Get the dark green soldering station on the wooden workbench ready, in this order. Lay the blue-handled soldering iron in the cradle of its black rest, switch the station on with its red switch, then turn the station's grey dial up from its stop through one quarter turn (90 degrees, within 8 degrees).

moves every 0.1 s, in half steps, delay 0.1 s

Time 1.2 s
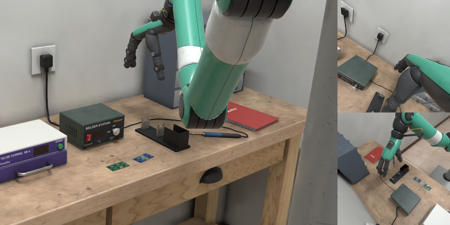C521 R493616652500600500432500573119t521486652i530630654m506630655

hold
Ri499500500m500498500
Ri497500500m500476498
Ri494500500m501446482
Ri493500499m502434454
Rm502454449
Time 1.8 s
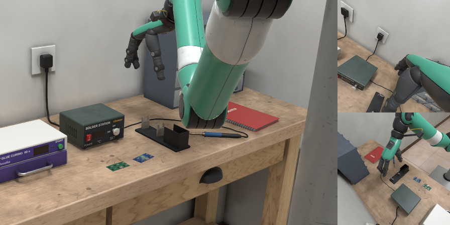C521 R493616652500600500432500573108t521486652i527630653m506601650

Rm502481465
hold
Rm500498492
Ri499499500m500500494
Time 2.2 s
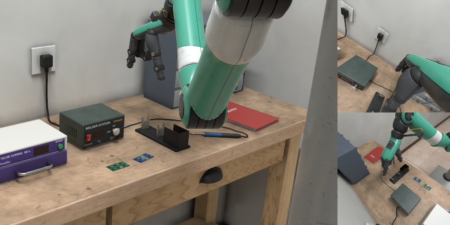C521 R493616652500600500432500573083t521486652i522626654m508555599

R512504500501504498500t500506501i500494500
R531512499503512495500t500511501i500489500
R551518500502518492500t500513501i500490500
R563524499504522489500t500513500i500490499
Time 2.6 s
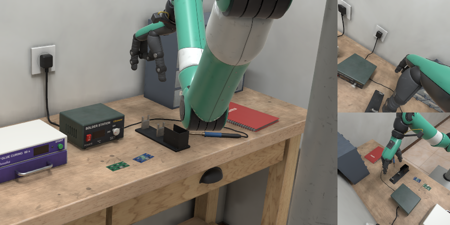C521 R497618652502600501435500576073t522493653i522617655m508555593

R573530501505526487500t500512500i500489497
R581532501506530485500t500511499i500488492
R585532501506530485500t500511494i502488484
R588534500506530485500t502512486i503489484
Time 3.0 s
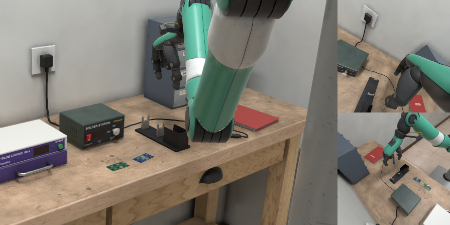C521 R513624652511599503451503587049t522508653i522602651m508555593

R590534501506532482500t502510483i503490490
R588534500506532482500t502507487i502491497
R587536502507532483500t500510493i500497499
R587540502507530483500t500505499
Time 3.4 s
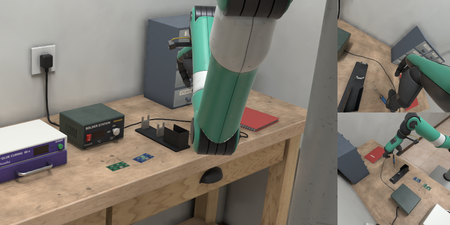C521 R533631652522597503473503596028t524523636i525587636m508555593

R576546500506526485500t500504499i500496498m500500498
R567548500507522488500t500497499i500497500m500499500
R556546500506518490500t500502499
R544540500505512491500t500502499i500499500m500500501
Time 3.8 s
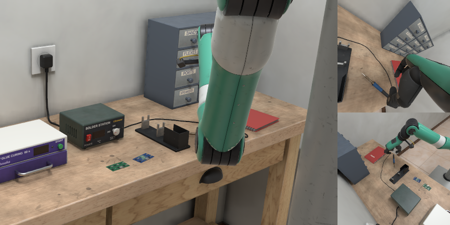C521 R550641652532595502493500600020t524528634i526584634m508554592

R532532500506508494500t501509498i501493498m500500497
R521522500505506496500t500501500i500500501m500501500
R512514500502504497500t500502500i500499500
R506508501502502497500t500499501i500504501m500500502
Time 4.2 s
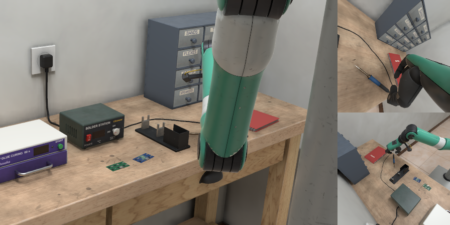C521 R558648653536593502501497600013t524533632i526580634m508554591

R503504499501502498500i500502500
R500500500
hold
hold
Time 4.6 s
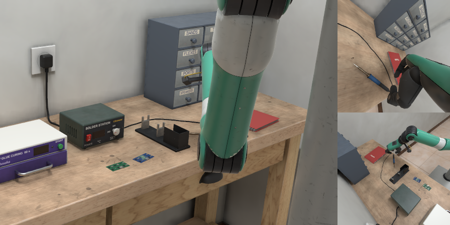C521 R559649653537593502503496600016t524533633i526583635m508554593

R500502500
R500518500
R499536502
R499544502
R499542502
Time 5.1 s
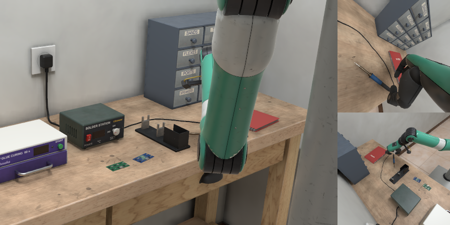C521 R559653653537593502503497600016t524533633i526583635m508554593

R499540502
R497540501
R498536499
R501532498t500503500i500498500
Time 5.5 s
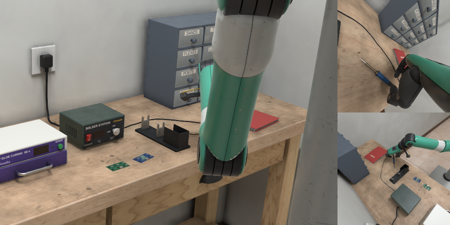C521 R559662653538593502503497600016t524533633i526583635m508554593

R500522500t500505500i500495500
R500514500
Ri501495500
Ri501495500
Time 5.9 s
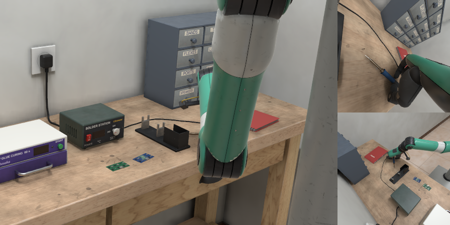C521 R559667653537593502503497600010t524537633i526579635m508554593

Rt500501500
Rt500502500i500496500
Rt500503500i500496500
Rt499504500i500496501
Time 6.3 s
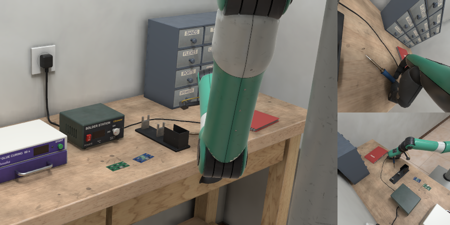C521 R559667653537593502502496600006t524538633i527575635m508554593

Rt500504500i501496501
Rt500501499i500499499
Rt501503498i501497498m500500497
Rt501505497i501495497m500499496
